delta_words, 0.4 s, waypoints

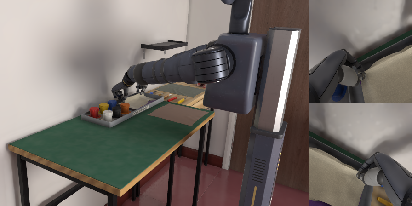R -54 503 1734, -13 98 -16, -87 -3 50, 0, tips 15 49 123, 15 64 125, 7 45 62, -10 43 55, -22 42 51. L -154 504 1572, 7 98 19, 87 3 -49, 0, tips 16 -40 123, 16 -54 124, 7 -45 63, -10 -43 56, -22 -42 51. Base. Camera 541, 2 31 95, 100 -5 0

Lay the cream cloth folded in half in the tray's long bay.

R right 2 down 1 away 3t501508497i501490497m500500500r499500500l501500501 L right 1 down 1 away 3t503476489i505523489m500500501r500500500l500500500 B500500500
